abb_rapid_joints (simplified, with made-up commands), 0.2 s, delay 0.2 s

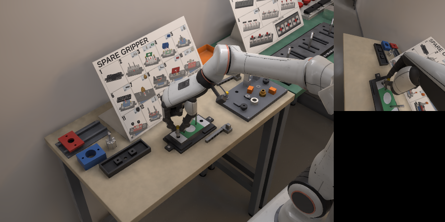R joints 0 -13 122 23 56 -81, 503 118 76, 3 2 -100, 69 72 4, 0, tips 21 52 176, 23 81 178, 10 64 89, -14 60 80, -31 59 73. Torso joints 345. Base. Camera -169 690 942, 58 -46 -67, -65 -76 -4
MoveAbsJ [0.0,-13.4,122.4,22.8,56.0,-81.3], v10, fine, tool0;
g_MoveTo 0.0;
Set_thumb [21.3,52.3,176.3];
Set_index [22.7,80.5,177.8];
Set_middle [9.6,64.5,88.8];
Set_ring [-14.2,60.4,79.8];
Set_little [-31.1,59.2,72.6];
Set_torso [344.8];
Set_base [0.0,0.0,0.0];

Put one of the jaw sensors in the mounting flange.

MoveAbsJ [0.1,-13.1,122.9,23.3,55.8,-81.8], v20, fine, tool0;
Set_thumb [22.1,61.9,173.5];
Set_index [23.7,71.6,174.9];
Set_middle [9.5,64.4,88.6];
Set_ring [-14.9,60.1,80.3];
Set_little [-30.3,58.8,72.9];
Set_base [0.3,-0.1,0.0];
